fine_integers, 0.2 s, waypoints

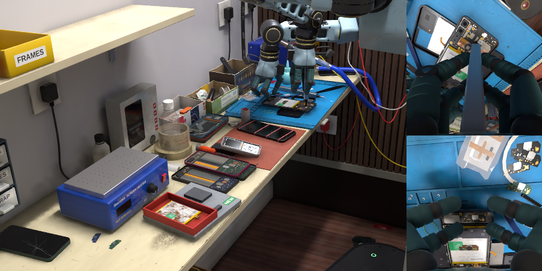R 511 -12 20, 9 2 -100, 23 -97 0, 25, tips 19 -21 109, 19 21 109, -19 21 109, -19 -21 109. L 381 -19 77, 8 4 -100, -75 66 -3, 7, tips 19 13 131, 19 -10 131, -19 -5 130, -19 5 130. Base. Camera -528 1255 645, 66 -62 -42, -70 -71 -5
51073,-1238,1985,-31064,-3617,-1431,2546,1856,-2074,10919,1857,2092,10897,-1857,2127,10940,-1857,-2131,10934,38093,-1934,7742,-12535,27882,60,674,1867,1284,13070,1857,-1009,13103,-1857,-504,12972,-1857,522,12968,0,0,0

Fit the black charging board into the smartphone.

50890,-1197,1971,-31061,-3753,-1279,3194,1855,-2474,10969,1857,2492,10947,-1857,2532,10991,-1857,-2482,10984,38087,-1830,7200,-12506,27818,145,0,1789,-198,12477,1957,1494,11792,-1857,1506,11728,-1857,-1462,11725,-11,-5,0
